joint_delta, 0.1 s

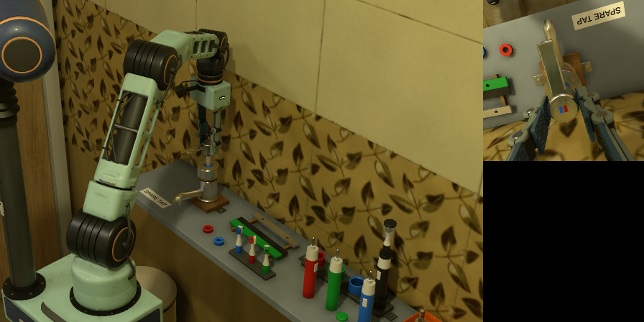R joints -15 29 9 80 -4 71 30, 534 203 181, 0 1 -100, 10 100 1, 35. Torso joints 286. Base. Camera -740 -1078 1181, 64 58 -50, 69 -73 3

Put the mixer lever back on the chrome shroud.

R499501500502500497501487
